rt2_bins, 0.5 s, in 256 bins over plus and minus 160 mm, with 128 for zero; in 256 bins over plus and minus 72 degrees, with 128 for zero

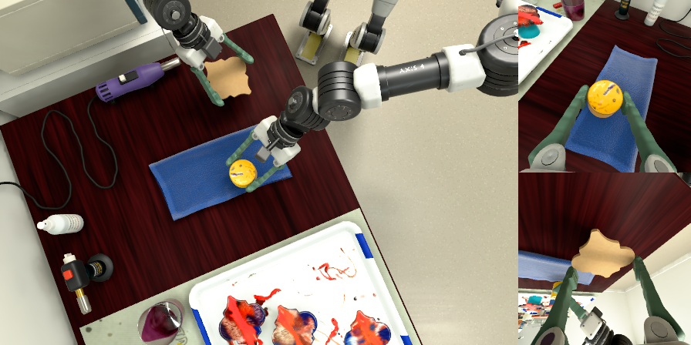R 600 -205 91, 11 50 -86, -98 21 0, 111. L 798 -96 70, 62 -36 -70, -50 -87 0, 62. Camera 866 -14 1000, -9 -5 -99, -37 93 -1

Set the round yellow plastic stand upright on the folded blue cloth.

0 130 117 130 128 128 124 38 121 113 103 127 128 127 132
